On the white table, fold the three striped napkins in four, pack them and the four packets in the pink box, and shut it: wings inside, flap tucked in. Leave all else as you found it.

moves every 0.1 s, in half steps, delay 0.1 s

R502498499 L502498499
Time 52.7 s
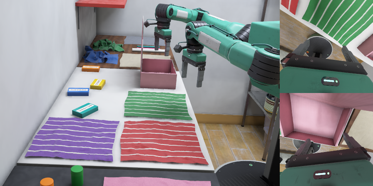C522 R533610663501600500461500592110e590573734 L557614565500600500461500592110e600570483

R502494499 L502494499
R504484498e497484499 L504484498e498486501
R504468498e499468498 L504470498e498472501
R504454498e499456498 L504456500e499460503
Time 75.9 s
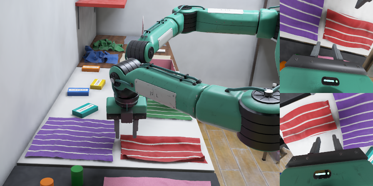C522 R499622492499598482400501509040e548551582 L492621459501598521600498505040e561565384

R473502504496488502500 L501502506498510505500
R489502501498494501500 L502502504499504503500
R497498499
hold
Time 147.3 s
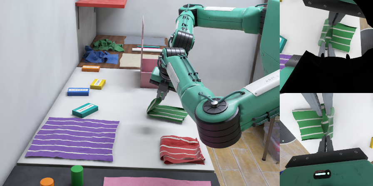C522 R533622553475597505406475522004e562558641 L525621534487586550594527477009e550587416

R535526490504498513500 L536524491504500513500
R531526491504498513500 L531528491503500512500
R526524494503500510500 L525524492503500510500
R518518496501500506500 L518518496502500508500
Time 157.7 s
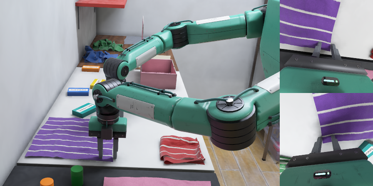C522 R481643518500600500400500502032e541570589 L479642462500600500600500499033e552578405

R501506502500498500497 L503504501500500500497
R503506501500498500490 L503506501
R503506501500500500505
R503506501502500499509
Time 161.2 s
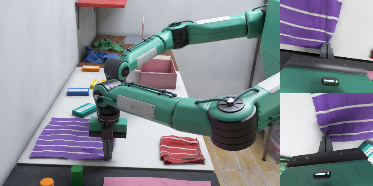C522 R481643518499600500400499501002e541570589 L479642462500600500600500499002e553579405

R510478502499500498500 L509480500
R514468502 L513466500
R521460501 L521458501
R525456501 L527456500
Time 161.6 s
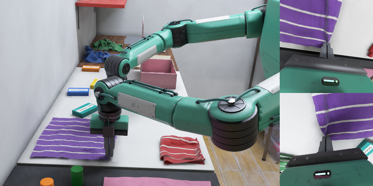C522 R483640518500600500400500501002e541569591 L480639462500600500600500499002e553578403

R530458501501502497500 L531458500
R534462501 L536462500501500497500
R538468501 L541468502
R545472500 L545474500
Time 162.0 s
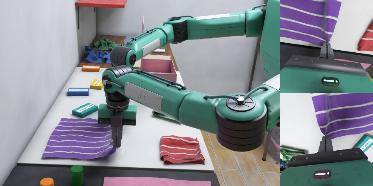C522 R489630518501600500400501502002e541564596 L487630461500600500600500499002e556574397

R547478500e503490521 L547478501
R549482500e503490521 L549482500
R551486500e505496520 L552486501
R551488500e504496518 L552488501
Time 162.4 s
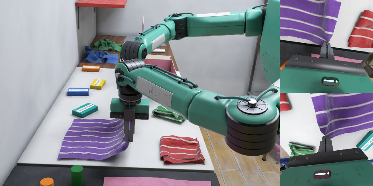C522 R499626518501600500400501502002e542562601 L497625461500600500600500499002e560574391

R551490500 L552490501
R552492501 L552492501
R552492501 L551492500
R554496501 L552494501e516492479
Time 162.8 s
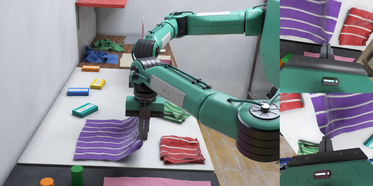C522 R510624518501600500400501502002e543562605 L508624461500600500600500499002e564574386

R551496500 L552496501e515494481
R551496500 L552496501
R551496500 L551496500
R549496500 L549494500
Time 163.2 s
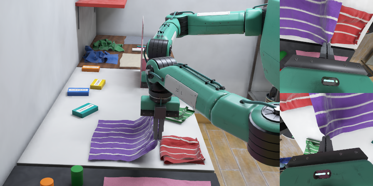C522 R520624518501600500400501502002e544562607 L518623461500600500600500499002e567573383

R534492501499500498500 L533492499
R512488501498500496500 L512490501501500497500
R483488502 L483488502500500496500
R462488503500500496500 L462488503500500496500
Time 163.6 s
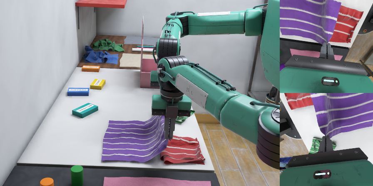C522 R527622518502600500400502502002e544562609 L524622461501600500600499499002e570573380

R453492503500500496500e494488487 L453490503500500496500
R453494503500500496500 L452494501499500494500
R456498501499500494500 L454498502499502494500
R456500501498500492500 L454500502499500494500
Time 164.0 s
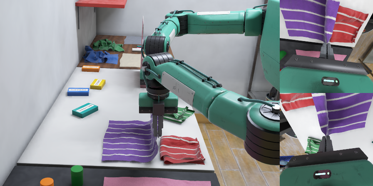C522 R517621518506600500400506502002e543560607 L515620461506600500600494499002e565573385

R454504502500500491500 L454502502500500491500
R454506502500500491500 L454504502500500491500
R457510503500500491500 L456508501499500489500e473496536
R459514502499500489500 L459514502499500489500
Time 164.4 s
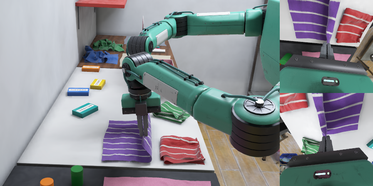C522 R507622518513599500401513502002e542562602 L505621461512599500599488498002e559573391

R461518501501500488500 L461518501499500489500
R463522502501500488500 L462522501499500489500
R468520502499500489500 L469520500500500491500
R475518503498500492500 L476518501498500492500
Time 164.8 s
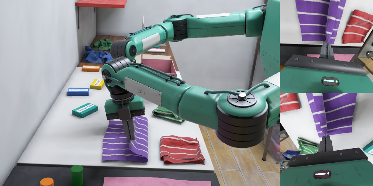C522 R498626518522598500402522502002e541564594 L495625461521598500598479498002e554573400

R486514503500500496500 L483512502499500494500
R490510503501500497500 L488508503
hold
hold
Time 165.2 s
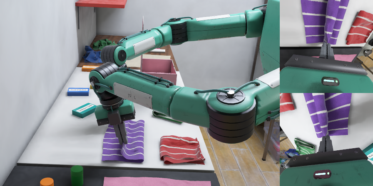C522 R493630518527596500404527502002e540566588 L491629462526597500597474498002e551574405

hold
hold
R495504503499500498500 L496504500498500496500
R487510502500500496500 L488510499499500494500
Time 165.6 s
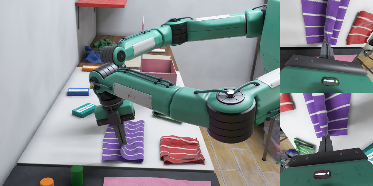C522 R493630518526596500404526502002e540566588 L491629462526597500597474498002e551574405

R480518501500500491500 L480516501498500492500
R474522502500500491500 L476520501498500492500
R472524502500500491500 L471522501500500491500
R474522502500500491500 L473522500499500489500
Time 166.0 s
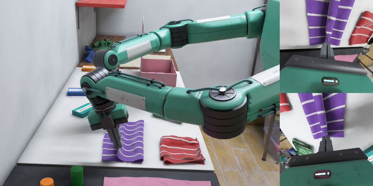C522 R487634518533594499406533502002e540569578 L486633461532595499595468499002e547575414

R479516502501500493500 L478518500498500492500
R486510503500500496500 L485512501498500496500
R497504504 L496504500499500498500
R504500503
